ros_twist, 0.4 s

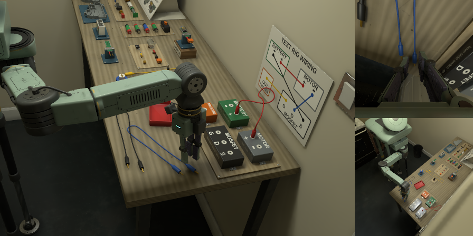R 677 -369 52, 7 -12 -99, 88 48 0, 21. Base. Camera 357 -1057 811, 28 72 -64, 95 -29 9

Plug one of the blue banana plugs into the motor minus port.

twist: {linear: {x: 0.001, y: 0.001, z: -0.041}, angular: {x: 0.00, y: 0.00, z: 0.00}}
gripper: {position: 0.021}
cmd_vel: {linear: {x: 0.000, y: 0.000}, angular: {z: 0.000}}
